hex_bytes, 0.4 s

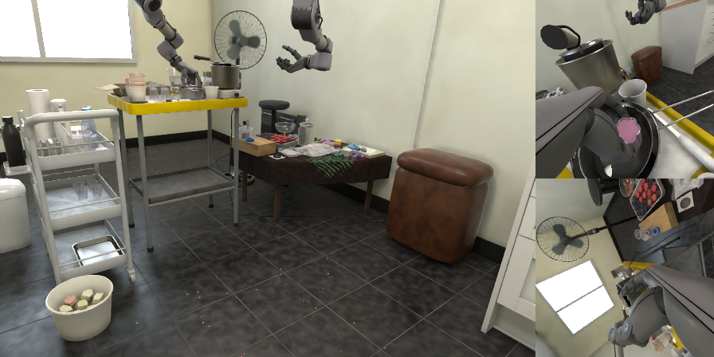R 69 22 1794, -81 -51 28, -27 76 60, 58, tips 15 11 125, 24 83 126, 5 83 125, -11 40 66, -27 38 60. L -372 205 1828, 13 95 -28, -91 0 -41, 38, tips 15 -20 124, 23 -74 126, 5 -72 125, -11 -40 59, -27 -38 54. Base. Camera 1009, 1 34 94, 100 -4 0

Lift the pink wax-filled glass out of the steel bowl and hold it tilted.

80080080080080080065C80080080080080080080080080080080080080080080089887C6D1800800800C348008008008008008008008008007FF7F47F27FF7F57ED800800800
